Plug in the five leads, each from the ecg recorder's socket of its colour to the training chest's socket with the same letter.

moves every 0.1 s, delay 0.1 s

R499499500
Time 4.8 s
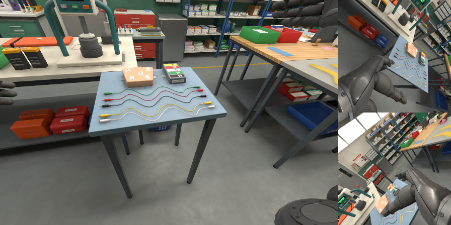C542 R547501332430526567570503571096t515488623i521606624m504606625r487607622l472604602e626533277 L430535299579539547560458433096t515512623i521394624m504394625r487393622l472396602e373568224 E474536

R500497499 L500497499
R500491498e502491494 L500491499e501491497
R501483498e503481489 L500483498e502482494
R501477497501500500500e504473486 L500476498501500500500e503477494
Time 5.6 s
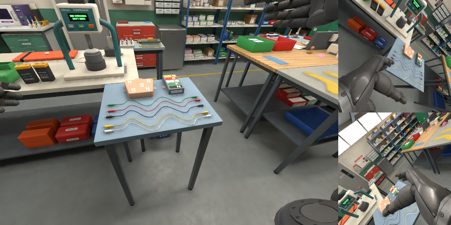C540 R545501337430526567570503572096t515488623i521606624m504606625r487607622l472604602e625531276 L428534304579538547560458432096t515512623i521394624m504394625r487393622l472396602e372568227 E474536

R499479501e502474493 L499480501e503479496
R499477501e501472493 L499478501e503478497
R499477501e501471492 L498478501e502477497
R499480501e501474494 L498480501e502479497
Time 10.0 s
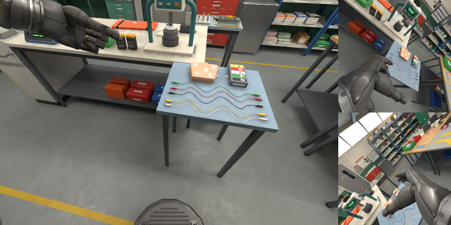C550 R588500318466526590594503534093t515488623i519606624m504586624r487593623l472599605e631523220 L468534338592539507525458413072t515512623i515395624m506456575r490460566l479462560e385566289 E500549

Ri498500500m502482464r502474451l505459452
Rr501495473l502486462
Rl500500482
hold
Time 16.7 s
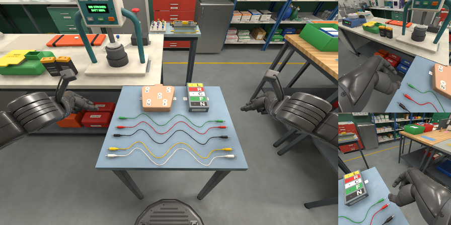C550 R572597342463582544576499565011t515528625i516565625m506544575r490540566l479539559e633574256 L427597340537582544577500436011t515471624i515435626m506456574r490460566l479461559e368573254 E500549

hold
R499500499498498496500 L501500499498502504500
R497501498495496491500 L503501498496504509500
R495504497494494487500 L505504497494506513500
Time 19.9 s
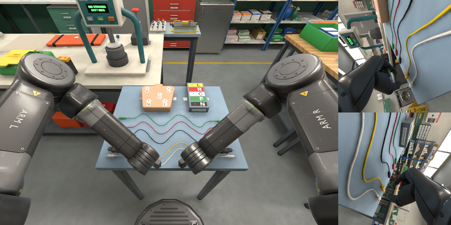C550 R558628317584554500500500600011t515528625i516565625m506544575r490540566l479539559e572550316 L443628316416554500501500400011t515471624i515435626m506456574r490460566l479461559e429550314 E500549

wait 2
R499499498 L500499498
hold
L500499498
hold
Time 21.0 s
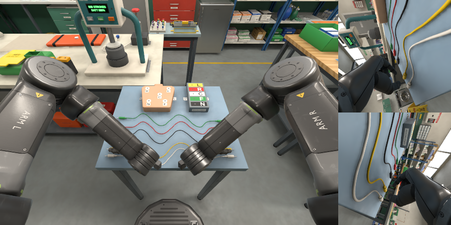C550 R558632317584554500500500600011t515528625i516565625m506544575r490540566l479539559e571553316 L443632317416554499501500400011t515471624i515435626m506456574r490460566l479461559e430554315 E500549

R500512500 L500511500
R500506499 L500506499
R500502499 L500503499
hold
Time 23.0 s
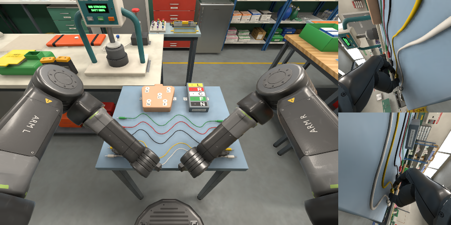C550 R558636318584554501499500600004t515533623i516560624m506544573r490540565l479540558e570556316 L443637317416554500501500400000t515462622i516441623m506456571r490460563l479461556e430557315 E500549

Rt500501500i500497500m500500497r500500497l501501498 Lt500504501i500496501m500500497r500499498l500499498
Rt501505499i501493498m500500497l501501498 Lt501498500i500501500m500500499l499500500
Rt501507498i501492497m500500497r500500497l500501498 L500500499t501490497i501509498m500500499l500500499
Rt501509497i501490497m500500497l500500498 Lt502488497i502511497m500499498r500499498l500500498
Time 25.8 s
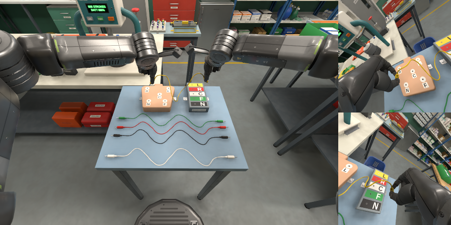C550 R539596388496600505517496598001t515536623i517557625m507545563r490543556l478542551e594538307 L483597382504600505519504402000t515463623i516441625m507455563r490457556l478458551e421540311 E500549

R491521538503503515500 L521521535503498485500
R492522534503503515500 L519523531503498485500e520526507
R493523529503502515500 L516523526503498484500
R494522523503502515500t501512496 L512522521502498484500
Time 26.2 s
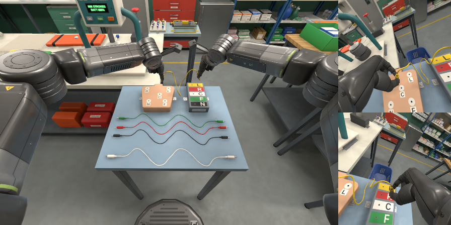C550 R535605404474596508521497598001t515535624i516557625m507545562r490543556l478542551e587549311 L492605396525596509522503403000t515463623i516441625m507455563r490457556l478458551e428550314 E500549

R495521517503502515500 L509521516502498485500
R497519510502502514500 L505518509503498485500
R499516505502502514500t502511496i502490496 L502516505503498486500
R500512501502502510500t501506498i501494498 L500512501502498490500t502491497i501509497r500500499
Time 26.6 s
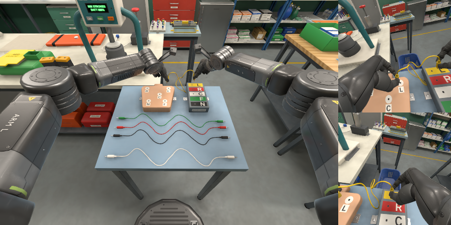C550 R533613411455588511524500597001t515535624i516557625m507545562r490543556l478542551e585559311 L496613403546588513525501403000t515463623i516441625m507455563r490457556l478458551e428560313 E500549

R500509499501501505500t501504499i501496499m500500501 L500509499501499495500t501495499i500505499
R499505498m499499502r500500501l501500501 L500505498t501496499i500504499m500500501r500501500
R499502498 L499503499500500499500r500500501l501501501
Rt500505499i500495498 Lm500501502
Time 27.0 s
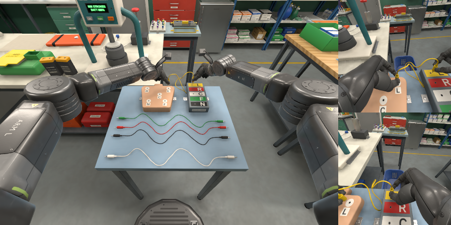C550 R533617411448585513525500597002t515535624i516557625m507545563r490543556l478542551e585562311 L497617404551585514527500404001t515463624i516441625m507455563r490457556l478458551e428563313 E500549

R499500499 L500500498r500500501
L500499498
hold
hold
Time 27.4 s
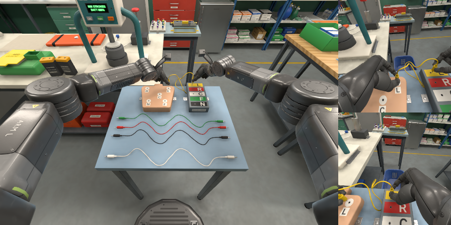C550 R532617412449585513525500597001t515535624i516557625m506544564r490543557l478542552e585562311 L497618404552584514527500404000t515463624i516440625m507456564r490458557l479459552e428563313 E500549

hold
R500498498
L499498498
R499498498
R499498498
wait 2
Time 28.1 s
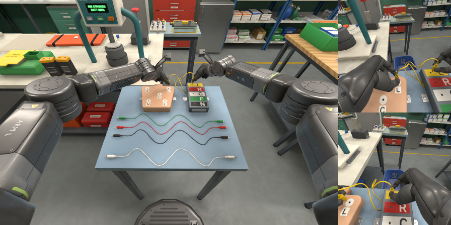C550 R532617411449585513525500597001t515535624i516557625m506544564r490543557l478542552e585562311 L497617404552584514527500404000t515463624i516440625m507456564r490458557l479459552e428563313 E500549

R500500498502500503500 L499501498502500498500
R500501498504500505500 L499504498504500496500
R500502498503500504500 L499506497503500496500
R500501499502500502500 L500505497e500503499
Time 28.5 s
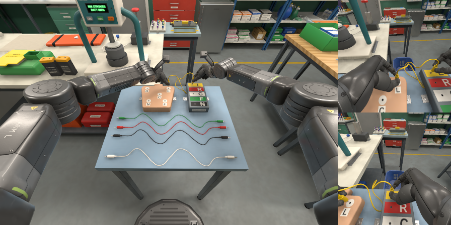C550 R532618411445582515525499597001t515535624i516557625m506544564r490543557l478542552e587564310 L496619404555582517527502404000t515463624i516440625m507456564r490458557l479459552e426565312 E500549

R500503499 L500504498e502501500
R500504498 L500503499e503502500
R499504498 L500504499e503503500
R499501498 L500502499e503502500
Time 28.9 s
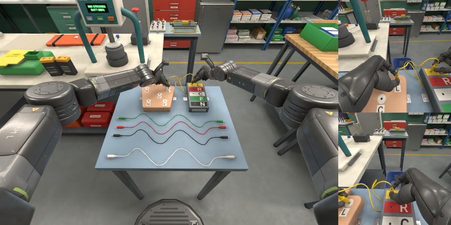C550 R533620412444581516525498597001t515535624i516557625m506544564r490543557l478542552e587565310 L497621403555581517527502404000t515463624i516441625m507456564r490458557l479459552e426566312 E500549

R499501498 Le502502500
hold
Li501505499
Rt501507498i501494498 Lt500494498i501507498
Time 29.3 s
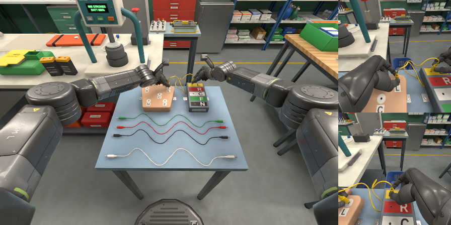C550 R533620412444581516525498597001t515535624i516557625m506544564r490543557l478542552e587565310 L497621404555581517526502404000t516463624i516441625m507456564r490458557l479459552e426566312 E500549

Rt501511497i501491497 Lt500491497i501510497
R499501498t502518494i503484494 L499501499t501483494i503517493
R499502498t503525489i505476489 L499503498t502476490i505524489m500499499
R499504498t503527488i505473487m500501499r500500499 L499505498t502474488i505526487r500500499l500499499
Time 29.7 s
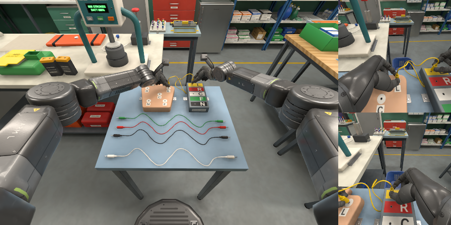C550 R532620412444581516525498597000t516536624i516557625m506544564r490543557l478542552e587566310 L497622404555581517526502404000t516462624i516442625m507456564r490458557l479459552e426567312 E500549

R500506498l500500499 L499507498r500499499
R500509498 L499511498m500500499
R500511498r500501499 L498514497
R500512497 L498513497r500500499
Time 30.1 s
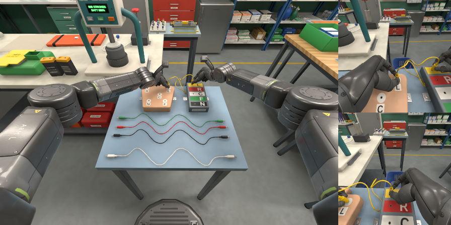C550 R533622412444581517525497597000t517537624i517556625m506545563r490542556l478541551e587566310 L496623404556581518526503404000t516461623i517442625m507455563r490457556l478458551e426568313 E500549

R500512497 L498515497
R500513498 L499515498
hold
Rt500525489m500500499 L501513499
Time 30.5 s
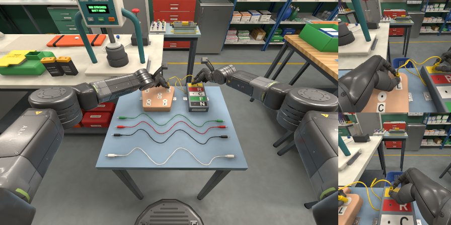C550 R533622413443580518525497597000t518538623i517556625m506545563r490543556l478542551e586568311 L496624404556581519527504404000t519460623i517442624m507455563r490457556l478458551e426569313 E500549

L501512499
R497508499 L502508500
R497505500 L502504501
R497503501 L503502501499500500500
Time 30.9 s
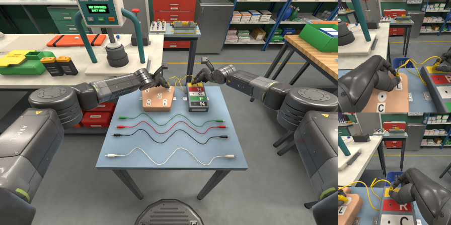C550 R533622412443581517525497597000t518537623i517556625m506545562r490543556l478542551e587567311 L496624404556581518527503404000t519460623i516442624m507455563r490457556l478458551e426569313 E500549

R497501501 L503500500t500476489
R497501499499500500500 L502500500
hold
hold
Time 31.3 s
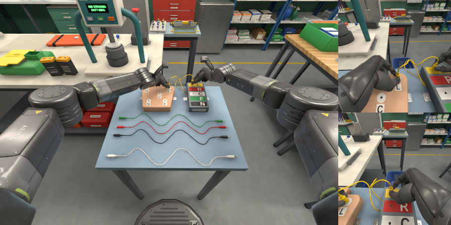C550 R533622412443581516525498597000t517537623i517556625m506545562r490543556l478542551e586567310 L496624404556581518527503404000t519461623i516442624m507455563r490457556l478458551e427569312 E500549

R499500499t499519492i503479491 L500500499t500481492i503520492
R499498499t500507498i501493498 L500498499t500493498i501507498
R497497499t500499500i499500500 L500494501t500501500i500499500e502493502
R496495500t500499500i498501499 L501490502t500501500
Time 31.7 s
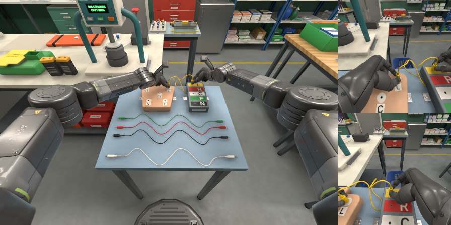C550 R533622412444581516525498597000t517537624i518557625m506545562r490543556l478542551e586567310 L496624404556581517527502404000t518462623i516441625m507455563r490457556l478458551e426568312 E500549

Rt500499500i499501500 L502490501t500501500i500498500
Rt501499500i500502500 Lt501500499i500498500
R498497499t501498500i500503500
Rt502498499
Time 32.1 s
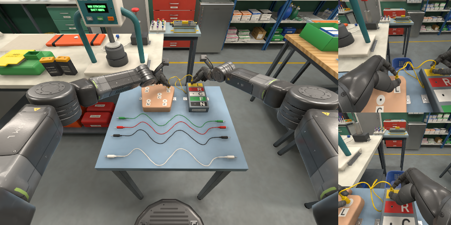C550 R532621412443581516525498597004t516533624i516560625m506545562r490543556l478542551e586566310 L497621404556581518527502404003t518465623i516439625m507455563r490457556l478458551e426566312 E500549

Ri500501499 Lt501499499i500501500
hold
Rt497502501i499498501m500498512r500497510l501498509 L499499499t497504501i500502501m499501512r500503510l501503509
R499500498t497501501i499499501 Li500502501
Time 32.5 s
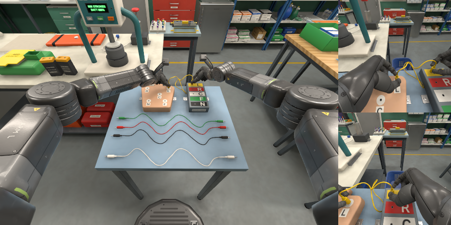C550 R532621412443581516525498597005t517532623i516561625m506544565r490542558l478541553e586566310 L497621404556581518527503404003t518466623i516439625m506456565r490458558l478459553e427566312 E500549

Rt498502501i500498501 Lt497504501i500503500
Rt500504500i501495500m500501503 L499499499i501506500
R499499499t500504500i501495500
Rt500499500 Li501505500
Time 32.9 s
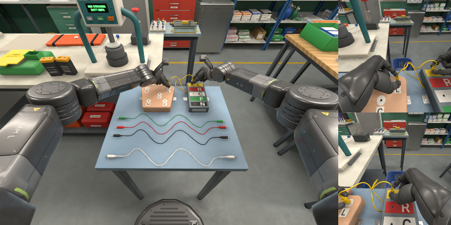C550 R532621412444581516525498597002t515534625i516558626m506543574r490540566l479539560e586566310 L497621404556581518527503404005t515470624i516444626m506456575r490460566l479461560e427566312 E500549

Rt501514495i502486494m500500499r500500499l500500499 Lt500499500i500504499
Rt503528488i505473487m500500497r500500497l500500497 Lt501485496i502515494m501500498r500500499l500500498
Rt505538480i507465479 Lt503471489i505527485m501500497r500500497l500500497
Rm500500497r500500497l501500497 Lt504467485i507530482m500500497l501500497
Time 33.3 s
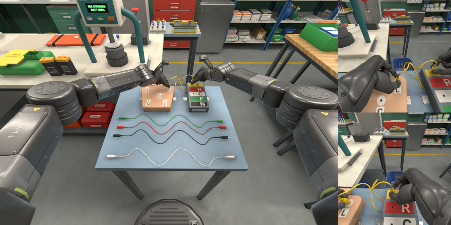C550 R531621412443581516525498597000t515535624i516556625m506544572r490540564l479540557e585566310 L497621404556581518527502404001t515468624i517448625m506456573r490460565l479461558e427566312 E500549

Rt505537481m500500497r500500497l501501498 Lt504466485i507531482m500500497r500500497l501499497
R500498498m500500497l501501498 Lt505466484i507531481m500500497r500500497
R501498498m500500497r500500497l500500498 L499498499t505466484i507532481m500500497l500500498
L498499500m500500497r500500497l500500498
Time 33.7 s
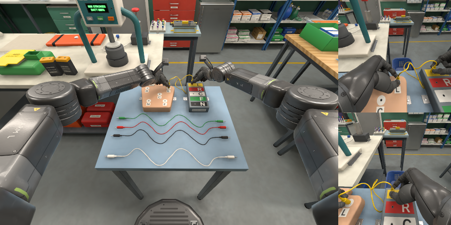C550 R532621412443581516525498597000t515536624i516556625m506544569r490540561l479540555e586566310 L497621404556581517527502404000t514467624i517448625m506456570r490460561l479460555e427566312 E500549

Ri507465479m500500497r500501497l500500498
R500499498 Lt504473489i505527486m500500497r500499497l500499498
Rm500500497r500501498l500501498 Lt503481493i504519491m500500497r500499497l500499498
Lt502484495i503517493m500500497l500499498
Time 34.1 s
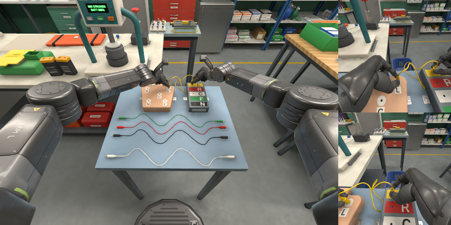C550 R532621412443581516525498597000t515536624i517556625m506544566r490541558l479540553e586566310 L496621404556581517527502404000t515467624i517447625m506456566r491460558l479460553e427566312 E500549

Rm500501497r500501498 Lm500500497r499499498
Lm500499498l500499499
Rr500501499l500501499
L499499499r500498500
hold
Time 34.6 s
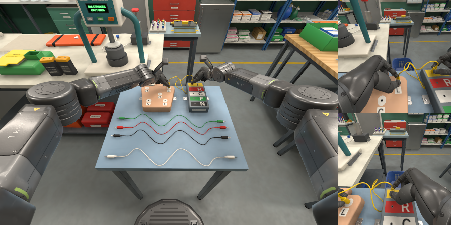C550 R532621412443581516525498597000t515536624i517556625m506545563r490542556l478542551e586566310 L496621405556581518527502404002t515468624i517447625m506455563r490459556l478459551e427566312 E500549

hold
R500500498 L498500499
R500502498 L497502499
R501506497 L497506498
R501510496 L498510497t502478492i503520490
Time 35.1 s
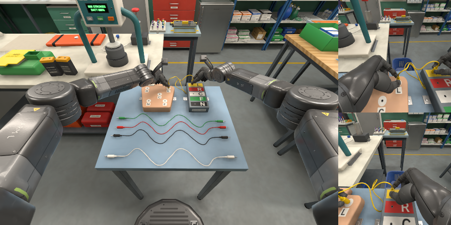C550 R532621412443581517525498597000t515536624i517556625m506545563r490542556l478542551e586567310 L496621405556581518527503404002t516468624i517448625m506455563r490457556l478458551e426567312 E500549

R502514496 L498513497t502475490i504523488
R501517497 L499516498t502471488i505527485
R501518497 L500516499t501468486i505530483
R500518497 L501513499t502470485i506528482
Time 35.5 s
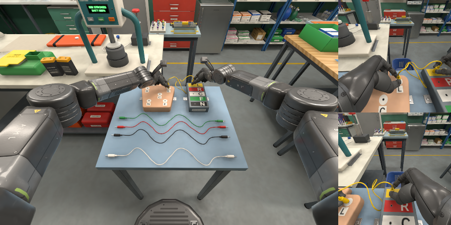C550 R533622413443580518525497597000t516536624i517556625m506545563r490542556l478542551e586568311 L494625405556581518527503404000t517462622i517453623m506455563r490457556l478458551e427569313 E500549

Lt503473487i506527484
R501512496 L502500500t498502502i499495502m500501511r500503510l501503509
R500507497 L503495501t498499502i499497502
R499503498 L504491501m500501509
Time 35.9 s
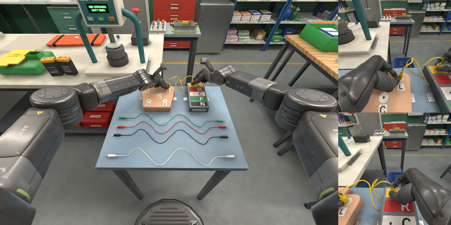C550 R533623413443580518525497597000t517536624i517556625m506545563r490542556l478542551e586568311 L495626405556581518527503404000t517461623i517452624m506456565r490458558l479460553e427569313 E500549

R499500499 L504490501t499496500
R499499499 L503490500t502492497i501508497l500499500
R499499499 L502492500t505477491i505523490m500500498r500500497l500499498
Lt507466482i507534480m500500497l501500497
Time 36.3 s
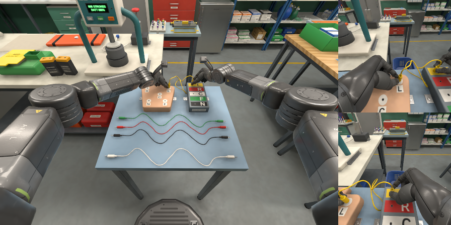C550 R532623412443581516525498597000t516536624i517556625m506545563r490542556l478542551e586567310 L495623405556581517527502404000t512460624i517450625m506457574r490460566l479461560e427567312 E500549

Lt506472487i506528485m500500497r500500497l501500497
Lt507476490i505523488m500500497r500500497l501500497
Lt507484494i503517492m500500497r500500497
Lt507489497i502512495m500500497r500499498l500499498
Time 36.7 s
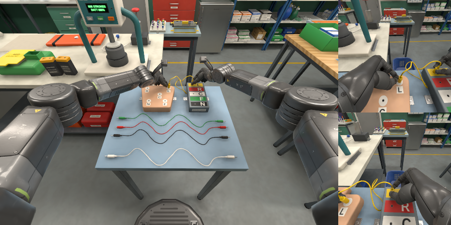C550 R532623412443581516525498597000t515536624i517556625m506545563r490542556l478542551e586567310 L495623405556581518527503404000t509457623i517452624m506457570r490460562l479461556e427567312 E500549

Lt506494499i501506498m500500499
Lm500500501r500499501l500500501
Rt504528487i505473486r500501500 Lt505492498
Rt501510497i501490497 L500499499t505496499i500502499m500500502r500500502
Rt500499500i500501500r500499500 L499500499t505505500i499491501m500500504r500500502l500500502
